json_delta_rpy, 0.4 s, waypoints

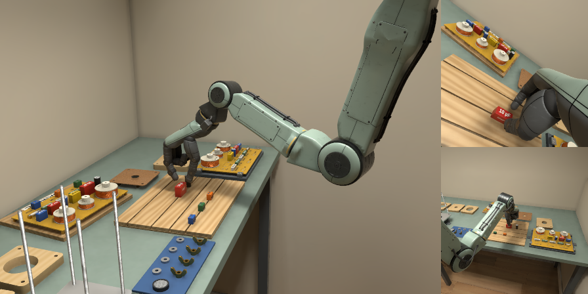R 616 -69 66, 0 0 -100, 100 3 0, 10, tips 19 35 149, 21 77 150, 8 52 89, -13 48 80. Camera 57 906 503, 39 -87 -30, -91 -41 -1

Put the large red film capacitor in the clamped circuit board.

{"arm": {"position": {"x": -0.3, "y": 0.8, "z": -19.7}, "rotation": {"roll": 0.0, "pitch": 0.0, "yaw": -0.1}, "thumb": {"thumb_x": 0.2, "thumb_y": -0.1, "thumb_z": 0.0}, "index": {"index_x": -0.1, "index_y": 0.3, "index_z": 0.0}, "middle": {"middle_x": 0.0, "middle_y": -0.1, "middle_z": -0.3}, "ring": {"ring_x": 0.0, "ring_y": 0.0, "ring_z": 0.1}}}
